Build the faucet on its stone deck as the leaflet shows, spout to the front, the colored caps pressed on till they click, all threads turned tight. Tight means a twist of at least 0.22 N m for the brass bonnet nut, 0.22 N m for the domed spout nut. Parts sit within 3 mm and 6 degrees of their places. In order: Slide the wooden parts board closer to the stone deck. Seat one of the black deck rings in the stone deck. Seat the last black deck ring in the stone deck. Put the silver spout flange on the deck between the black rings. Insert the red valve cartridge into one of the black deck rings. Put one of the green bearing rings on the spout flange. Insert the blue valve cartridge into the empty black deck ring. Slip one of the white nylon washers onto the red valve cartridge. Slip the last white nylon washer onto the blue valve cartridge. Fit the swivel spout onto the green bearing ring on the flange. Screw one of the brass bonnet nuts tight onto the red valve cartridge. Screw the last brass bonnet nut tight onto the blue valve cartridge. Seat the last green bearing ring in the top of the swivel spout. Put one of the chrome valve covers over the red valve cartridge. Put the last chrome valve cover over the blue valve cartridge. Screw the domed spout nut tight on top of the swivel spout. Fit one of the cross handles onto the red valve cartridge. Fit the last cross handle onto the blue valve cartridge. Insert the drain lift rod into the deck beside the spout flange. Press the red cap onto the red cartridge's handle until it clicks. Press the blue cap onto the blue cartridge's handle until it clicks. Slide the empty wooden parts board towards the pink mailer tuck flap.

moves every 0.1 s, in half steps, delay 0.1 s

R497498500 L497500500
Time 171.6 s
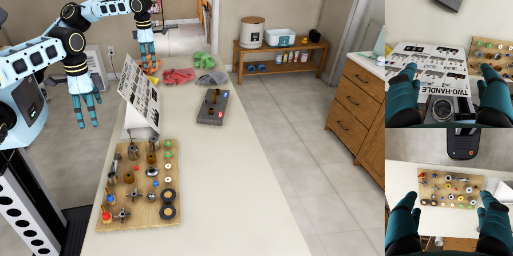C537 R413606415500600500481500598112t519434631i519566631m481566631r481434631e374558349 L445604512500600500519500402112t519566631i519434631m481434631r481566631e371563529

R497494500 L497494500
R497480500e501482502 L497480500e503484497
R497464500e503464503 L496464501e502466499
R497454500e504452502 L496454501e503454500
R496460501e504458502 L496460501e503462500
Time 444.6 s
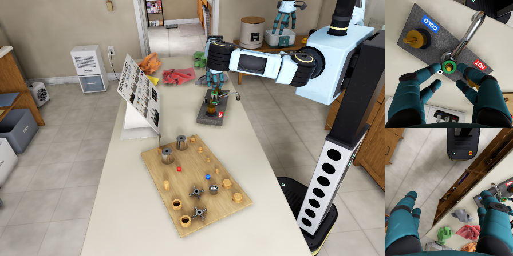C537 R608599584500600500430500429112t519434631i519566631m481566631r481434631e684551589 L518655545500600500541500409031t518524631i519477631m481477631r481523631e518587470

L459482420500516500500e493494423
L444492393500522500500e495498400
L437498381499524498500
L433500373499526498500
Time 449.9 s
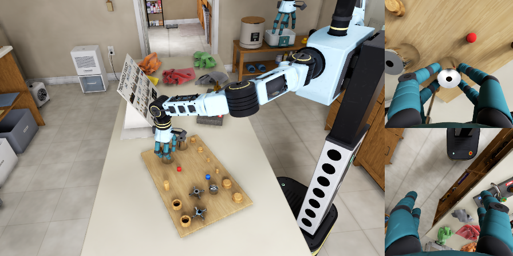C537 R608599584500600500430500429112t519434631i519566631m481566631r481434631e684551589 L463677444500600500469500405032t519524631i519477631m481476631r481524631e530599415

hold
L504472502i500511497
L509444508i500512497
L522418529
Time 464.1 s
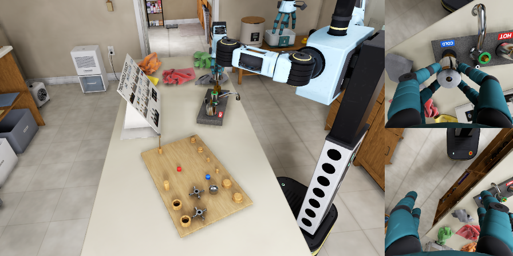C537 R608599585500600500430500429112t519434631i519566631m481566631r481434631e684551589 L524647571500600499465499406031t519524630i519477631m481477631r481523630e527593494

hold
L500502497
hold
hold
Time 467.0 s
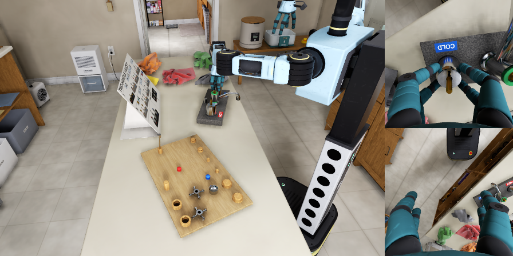C537 R608599585500600500430500429112t519434631i519566631m481566631r481434631e684551589 L524670570500600500465500406033t519525630i519476631m481476631r481525631e528603494

hold
Lt500501500
Li500497500m500497500r500501500
L500496497r500501500
L500484497t500501500r500502500
L500466497
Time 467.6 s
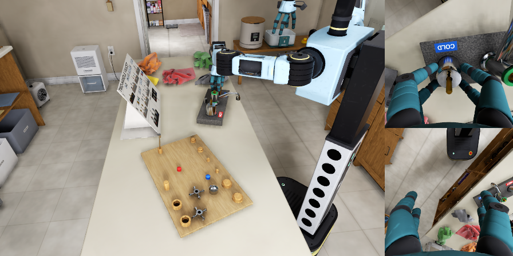C537 R608599585500600500430500429112t519434631i519566631m481566631r481434631e684551589 L524671570500600500465500406040t519528630i519472631m481472631r481527631e528603494

L500442497e497470500
L500424497e496460495
L502420499
L502430499
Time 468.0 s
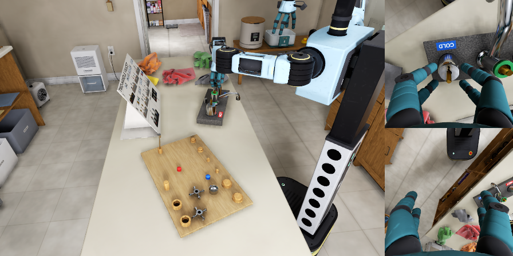C537 R608599585500600500430500429112t519434631i519566631m481566631r481434631e684551589 L524665570500600500465500406041t519529630i519471631m481471631r481529631e527600494

L502452499
hold
hold
hold
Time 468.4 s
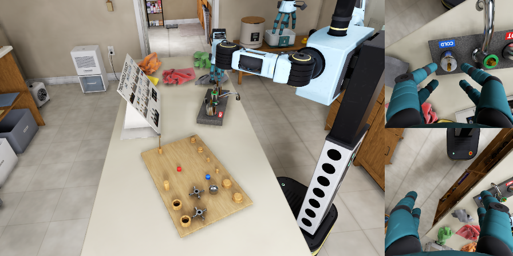C537 R608599585500600500430500429112t519434631i519566631m481566631r481434631e684551589 L524655570500600500465500406042t519529630i519471631m481471631r481529631e527596494

hold
L499498480t500496500i500505500m500505500r500496500
L498496460502496499500
L493496423502492499500r500496500
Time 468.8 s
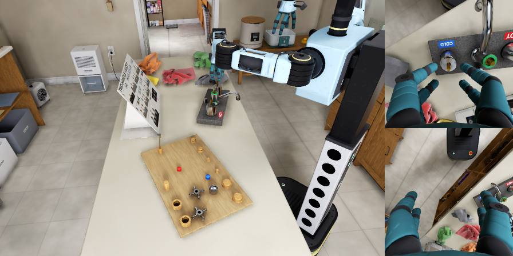C537 R608599585500600500430500429112t519434631i519566631m481566631r481434631e684551589 L524654569500600500465500406038t519527630i519473631m481473631r481528631e527596493

L490498391500486500500t500500501i500501500m500501500r500499500
L488498364500482500500t500497500i500506499m500506499r500494499
L487500351499482498500t500498500i500501500m500501500r500498500e460492362
L487500344499480498500t500496499i500506499m500506499r500495499
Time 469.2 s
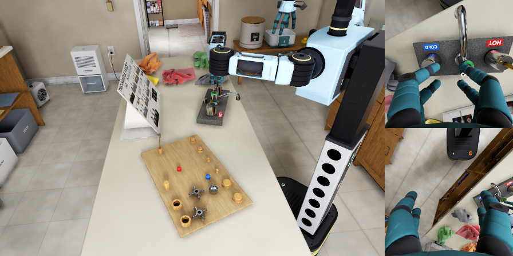C537 R608599585500600500430500429112t519434631i519566631m481566631r481434631e684551589 L523654556499600501471500404033t519525631i519476631m481476631r481525631e520595479

L488500343499480498500t500501500i500499500m500499500r500501500
L488500343499480498500t500500501r500501501
L488500343499480498500i500498501m500497501
L488500343497480497500
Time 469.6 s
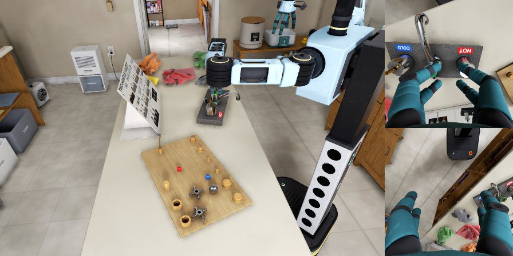C537 R608599584500600500430500429112t519434631i519566631m481566631r481434631e684551589 L520654529499600501482501402029t519523631i519478630m481478630r481523631e516595455

L488500343496480498500
L487498344497480500500
L487498344497480500500
L487500344497480500500
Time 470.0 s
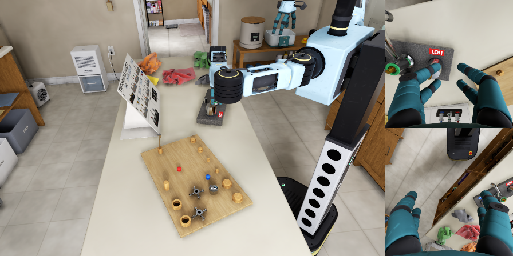C537 R608599584500600500430500429112t519434631i519566631m481566631r481434631e684551589 L518654508500600501492501400030t519523631i519477631m481477631r481524631e521596431

L488500343499480498500
L488500343499480498500
L488500343499480498500e617508391
L488500346497480500500e623510404
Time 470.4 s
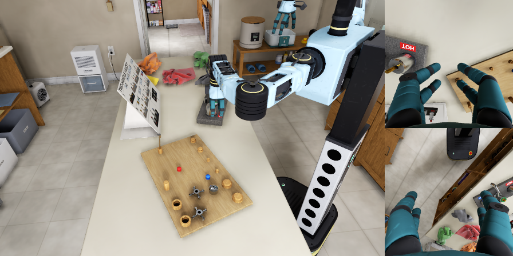C537 R608599584500600500430500429112t519434631i519566631m481566631r481434631e684551589 L516654480500600501504501400030t519523631i519477631m481477631r481524631e535597409

L488500346497480500500e626510417
L488498346497480500500e623512436
L488500343497480500500
L488500343497480500500
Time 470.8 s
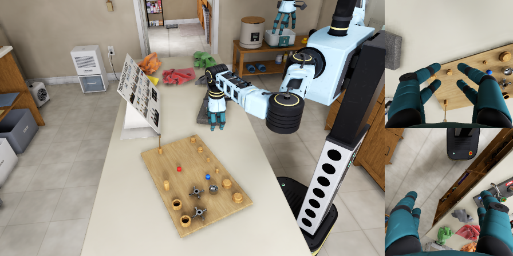C537 R608599584500600500430500429112t519434631i519566631m481566631r481434631e684551589 L513654456500600501514501401030t519523631i519477631m481477631r481524631e555598394

L488500343497480500500
L488498343497480500500e597504479
L488500343498480501500
L488504343498480501500
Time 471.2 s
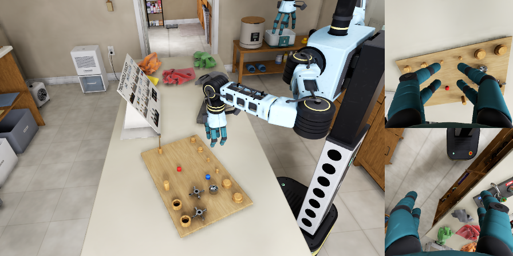C537 R608599584500600500430500429112t519434631i519566631m481566631r481434631e684550589 L511654432500600501525501403030t519523631i519477631m481477631r481524631e573599389

L488516346498482501500
L490540360497482500500e537506498
L492568381497486500500e518516500
L495590416497490500500
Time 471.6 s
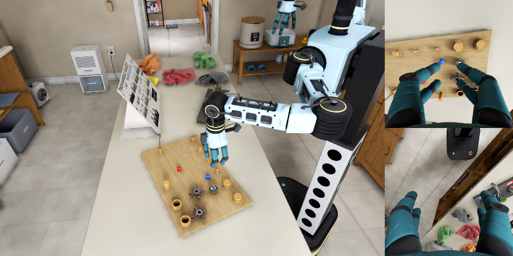C537 R608599584500600500430500429112t519434631i519566631m481566631r481434631e684550590 L510656412500600501533501406030t519523631i519477631m481477631r481524631e582599388

L498596447
L499578474
L501552489498498501500
L502528496
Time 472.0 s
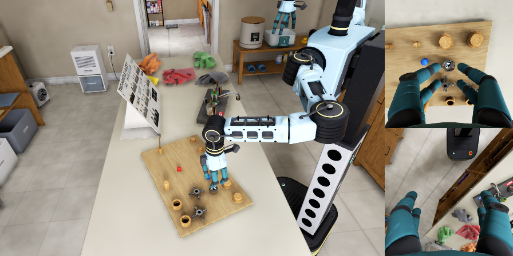C537 R608599584500600500430500429112t519434631i519566631m481566631r481434631e684550589 L509671401501600501537500407030t519523631i519477631m481477631r481524631e583602388

hold
hold
hold
hold
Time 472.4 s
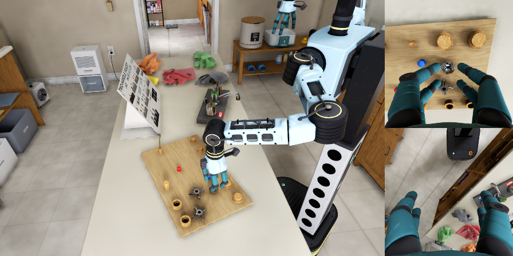C537 R608599584500600500430500429112t519434631i519566631m481566631r481434631e684550589 L509674400500600500538500407030t519523631i519477631m481477631r481524631e582602388

hold
hold
L503500503
hold
hold
L501498502
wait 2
L500522503
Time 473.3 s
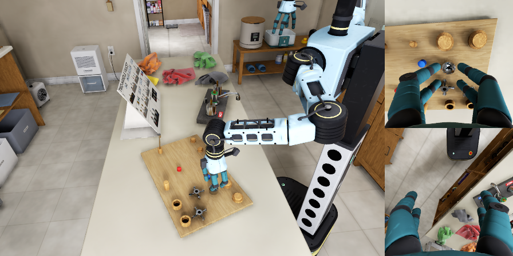C537 R608599584500600500430500429112t519434631i519566631m481566631r481434631e684550589 L509674401500600500538500407030t519523631i519477631m481477631r481524631e582602388

L498544501
L498558501e484518503
L500552500
L501536502
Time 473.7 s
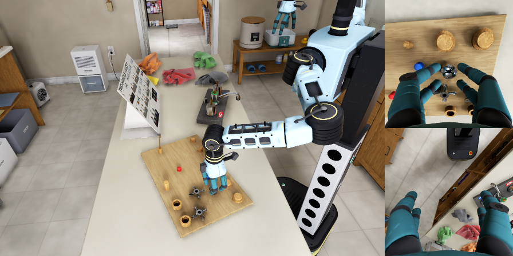C537 R608599584500600500430500429112t519434631i519566631m481566631r481434631e684550589 L508680401500600500538500408030t519523631i519477631m481477631r481524631e581603388

hold
hold
Lt500494500i500505500m500505500r500495500
hold
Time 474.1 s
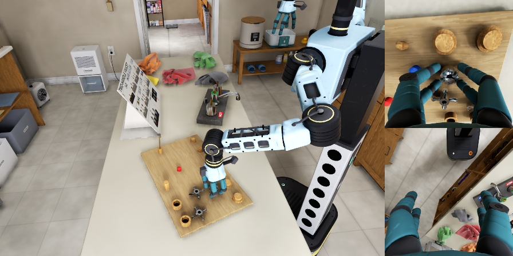C537 R608599584500600500430500429112t519434631i519566631m481566631r481434631e684551589 L508684401500600500538500407030t519523631i519477631m481477631r481523631e580605389

Lt500494500i500506500m500505500r500495500
Lt500494500i500506500m500505500r500495500
Lt500494500i500506500m500505500r500495500
Lt500494500i500506500m500505500r500495500
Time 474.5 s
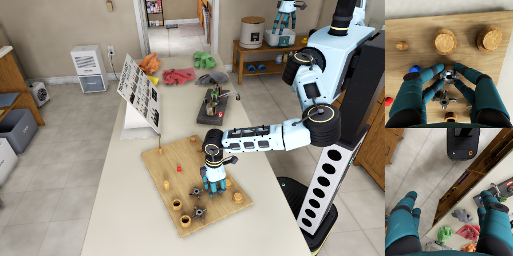C537 R608599584500600500430500429112t519434631i519566631m481566631r481434631e684551589 L508684401500600500538500407015t519515632i519484631m481483631r481517631e580605389

Lt500494500i500506500m500505500r500495500
Lt500499500i500501500m500500499r500495500
Lt500498499i500502499m500502499r500499499
Lt500495498i500507497m500507498r500495498
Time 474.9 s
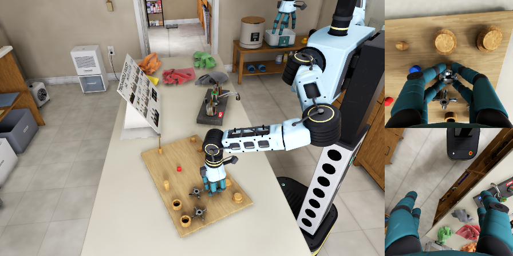C537 R608599584500600500430500429112t519434631i519566631m481566631r481434631e684551589 L508684401500600500538500407008t519511632i519487632m481485632r481514632e580605389

Lt500491497i500513495m500513496r500491496
Lt500490495i500515493m500515494r500487494
Li500514494
Lt499491496
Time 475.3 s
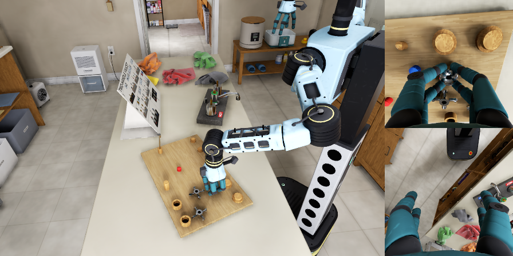C537 R608599584500600500430500429112t519434631i519566631m481566631r481434631e684551589 L508684401500600500538500407005t519510631i519489631m481487631r481512631e580605389

Lt499495498i500509496m500510496r500490496
Lt499497499i500507497m500508497r500492497
hold
hold
